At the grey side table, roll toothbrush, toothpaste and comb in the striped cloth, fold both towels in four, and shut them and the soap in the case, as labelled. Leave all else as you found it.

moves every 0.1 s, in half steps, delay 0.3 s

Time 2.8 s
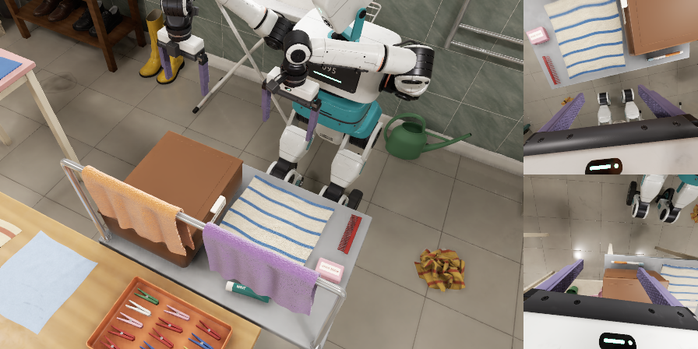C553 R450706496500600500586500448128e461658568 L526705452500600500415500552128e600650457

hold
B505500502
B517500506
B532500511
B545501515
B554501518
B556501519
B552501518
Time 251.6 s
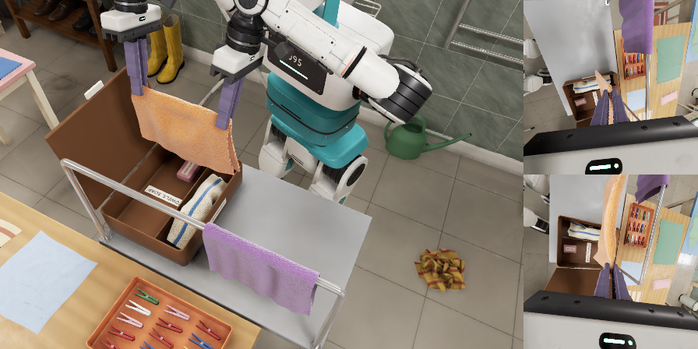C553 R438650424496595469458470414007e442617514 L486650401478595478457470415009e564613386

R524520482503500500500 L523520483503500500500
R546540463504500498500e510498471 L548542465
R558550453504500498500 L558550453504500498500
R556548456 L557548454504500498500
R552548460501500499500 L554548460503500497500
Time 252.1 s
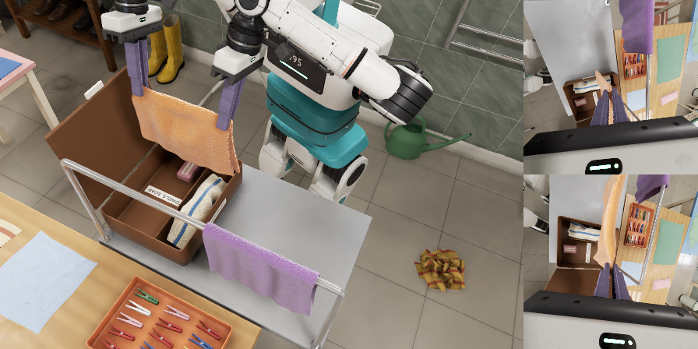C553 R441653422497595470458471414007e443617511 L489653399478595479457471414009e570616382

R553548459503500497500 L556548459503500497500
R556548456504500498500 L556548456504500498500
R556548456 L556550456504500498500
R551550457501500499500 L550552456e560536487
R546556458 L547554456
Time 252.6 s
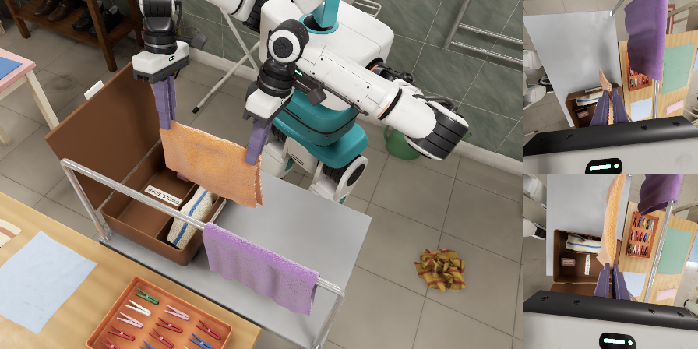C553 R456667410498596473457475413007e446619499 L504667386479596482457474413009e587628373

R543556455 L544556456501500499500
R546556455 L546558455
R546556455501500499500 L544556456
R544556456e531520453 L546556458501500499500
R544556456 L546556455
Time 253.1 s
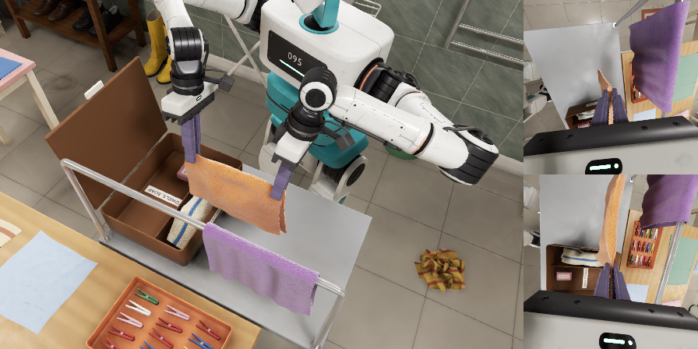C553 R470681398498597474457476413007e451624486 L517682374480597484457476413009e603639370

R541558457 L543558455
R532564459 L532564459
R519570461 L519570461
R511574461 L512572460
R511572464 L511572464e514516505
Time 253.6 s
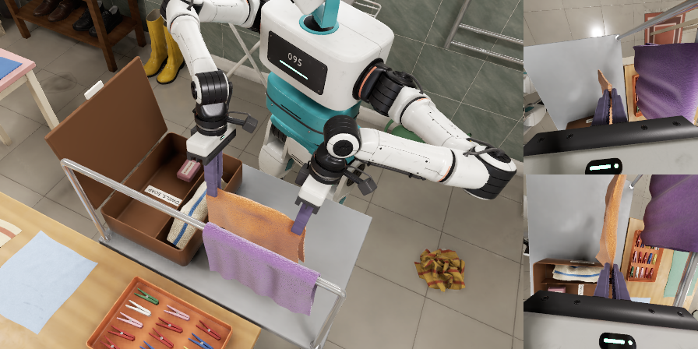C553 R482697386499597475457477413007e460631473 L529698362480597485457477413006e617650372

R509566481 L509566481
R507560501500500500500 L507560501
R510560522501500499500 L511562523501500499500
R516562536 L516562536
R516556536501500499500 L518554537501500499500
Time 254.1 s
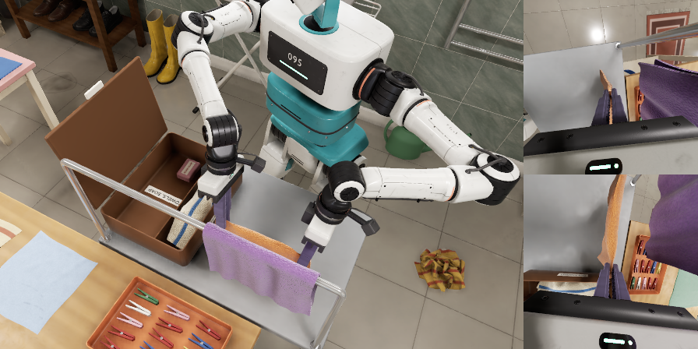C553 R485717378499597475457477413007e463642466 L533717354481597485457477413006e620655373

R516544533 L516544533
R515540532 L515540532
R517538532 L515540532
R516538533503500500500e496498504 L516538533503500500500
R516538533 L517538534
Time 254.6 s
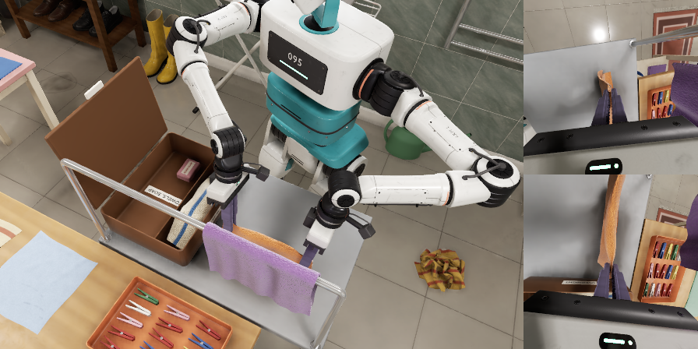C553 R489731386500597476456479413007e458645468 L537731363482597485456479413006e624659375

R517538534 L517538534503500500500
R516538536503500497500 L517538534
R516536536504500498500 L517536534504500498500
R516536533504500498500 L516536533505500497500
R517536532504500498500 L516534533
